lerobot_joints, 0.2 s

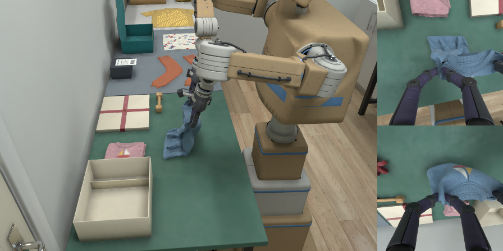R joints 102 13 -108 114 -66 -12 98, 376 -89 962, 26 15 -96, -4 99 14, 1, tips 0 -7 147, 0 10 148. L joints 103 7 -108 111 -66 -11 -78, 371 59 962, 26 -13 -96, -4 -99 13, 1, tips 0 10 147, 0 -8 148. Torso joints 557. Base. Camera 393 1047 1694, -1 -80 -60, -100 2 -1
{"right_j1.pos": 101.9, "right_j2.pos": 13.4, "right_j3.pos": -107.8, "right_j4.pos": 114.3, "right_j5.pos": -65.9, "right_j6.pos": -12.4, "right_j7.pos": 97.9, "right_grip.pos": 1, "right_thumb_x.pos": 0.0, "right_thumb_y.pos": -7.2, "right_thumb_z.pos": 147.1, "right_index_x.pos": 0.0, "right_index_y.pos": 10.4, "right_index_z.pos": 147.9, "left_j1.pos": 102.8, "left_j2.pos": 6.5, "left_j3.pos": -108.1, "left_j4.pos": 110.9, "left_j5.pos": -66.2, "left_j6.pos": -11.0, "left_j7.pos": -77.9, "left_grip.pos": 1, "left_thumb_x.pos": 0.0, "left_thumb_y.pos": 9.7, "left_thumb_z.pos": 147.0, "left_index_x.pos": 0.0, "left_index_y.pos": -8.2, "left_index_z.pos": 147.7, "t1.pos": 556.5, "forward.pos": 0.0, "left.pos": 0.0, "turn_left.pos": 0.0}

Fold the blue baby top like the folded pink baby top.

{"right_j1.pos": 100.9, "right_j2.pos": 13.2, "right_j3.pos": -108.3, "right_j4.pos": 111.7, "right_j5.pos": -65.1, "right_j6.pos": -12.9, "right_j7.pos": 95.6, "right_grip.pos": 0, "right_thumb_x.pos": 0.0, "right_thumb_y.pos": 10.8, "right_thumb_z.pos": 137.3, "right_index_x.pos": 0.0, "right_index_y.pos": -16.9, "right_index_z.pos": 134.1, "left_j1.pos": 102.0, "left_j2.pos": 6.7, "left_j3.pos": -109.0, "left_j4.pos": 108.9, "left_j5.pos": -65.2, "left_j6.pos": -11.9, "left_j7.pos": -80.2, "left_grip.pos": 0, "left_thumb_x.pos": 0.0, "left_thumb_y.pos": -8.9, "left_thumb_z.pos": 138.1, "left_index_x.pos": 0.0, "left_index_y.pos": 18.3, "left_index_z.pos": 133.1, "t1.pos": 556.5, "forward.pos": 0.0, "left.pos": 0.0, "turn_left.pos": 0.0}
